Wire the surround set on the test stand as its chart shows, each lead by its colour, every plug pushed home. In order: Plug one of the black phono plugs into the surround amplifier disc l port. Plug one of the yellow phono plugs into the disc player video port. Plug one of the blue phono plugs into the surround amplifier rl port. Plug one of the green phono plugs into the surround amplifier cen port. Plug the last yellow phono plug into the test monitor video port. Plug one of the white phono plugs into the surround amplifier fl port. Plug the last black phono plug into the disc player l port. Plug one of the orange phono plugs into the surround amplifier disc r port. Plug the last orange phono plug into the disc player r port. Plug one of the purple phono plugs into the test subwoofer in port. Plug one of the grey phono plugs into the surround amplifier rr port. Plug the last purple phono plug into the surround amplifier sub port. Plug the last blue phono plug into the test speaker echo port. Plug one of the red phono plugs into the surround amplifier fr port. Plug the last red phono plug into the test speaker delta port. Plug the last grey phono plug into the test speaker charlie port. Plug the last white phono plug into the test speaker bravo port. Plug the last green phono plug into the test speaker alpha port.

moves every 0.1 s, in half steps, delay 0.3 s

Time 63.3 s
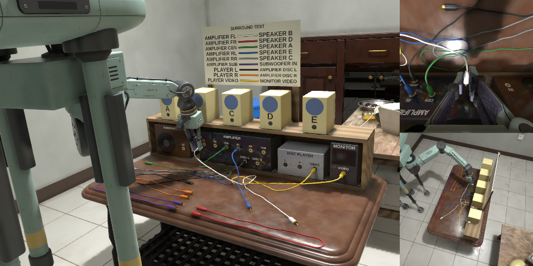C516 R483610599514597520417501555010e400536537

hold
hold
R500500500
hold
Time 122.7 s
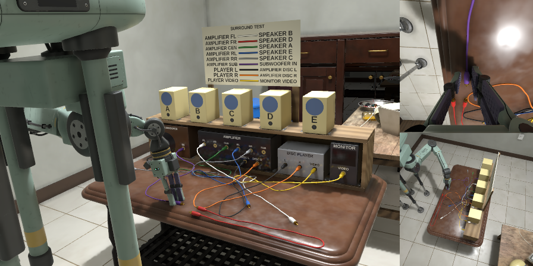C516 R464632527519598489551500586022e366550515

hold
hold
hold
hold
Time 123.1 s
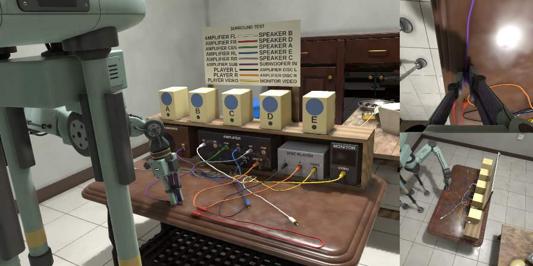C516 R464632527519598489551499586011e366550515

R500492500
R500478500
R500454500500498500500
R500428500498494501500
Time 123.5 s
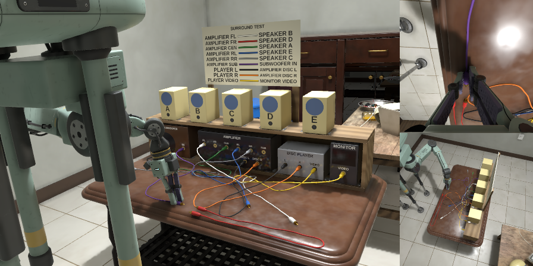C516 R464632527519598489551500586010e366550515

R511412504498484501500e499452498
R525406510500468500500e510446506
R545420518499456498500e526452520
R570446527499448498500
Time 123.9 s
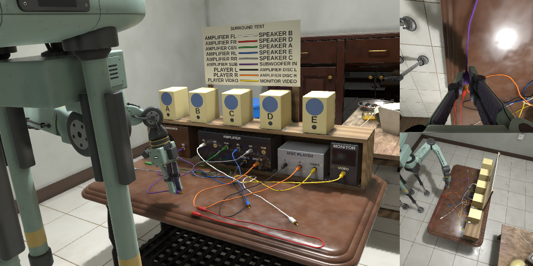C516 R464622527519598489549500587010e365545514

R588474536499446498500
R594490540499446498500
R593500538501446497500
R594506540502446499500e593486556
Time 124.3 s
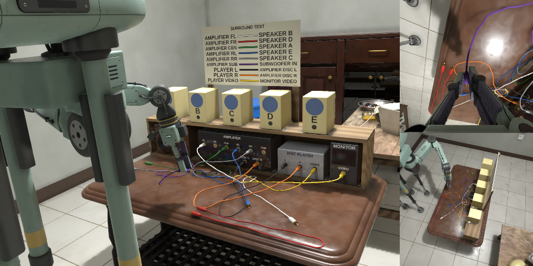C516 R473605531522598495520500598010e371535518

R597510541502446499500e598486551
R596512539503448496500e600494543
R597510541503446496500e604498537
R596510543502446499500e607498531
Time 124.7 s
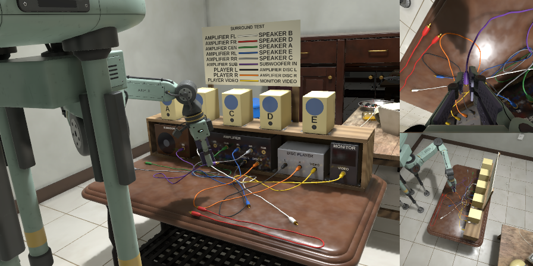C516 R496605540521598505475501597010e391532532

R592512545502448499500
R592512550504448498500
R583512554504456498500
R582514564502464499500e594514504
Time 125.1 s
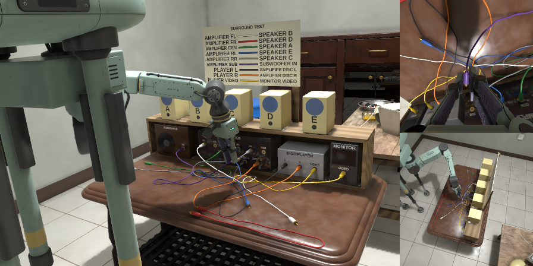C516 R518607549518597514438500579010e414531541

R564514560502478499500
R542508548
R521504532
R507502514502500499500
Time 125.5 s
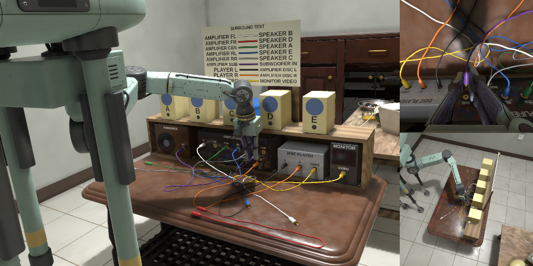C516 R536609562513597519418500557010e437534543

R500500504
R498500501
hold
hold
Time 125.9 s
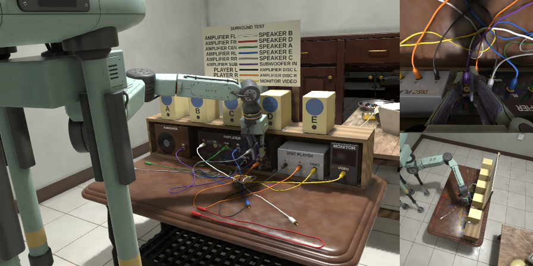C516 R540610567513597520416500555010e444537543

hold
R500500504
R503500510
R504500512
R505500511
R506500508
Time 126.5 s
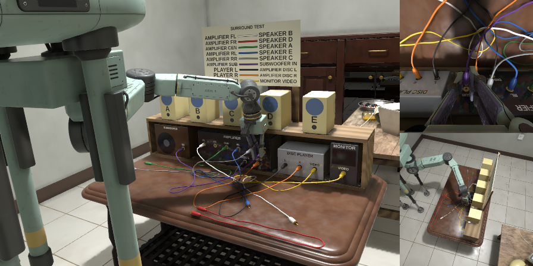C516 R540610568513597521416500555010e444537543

R505498511
R506496512
R509498513
R509498513
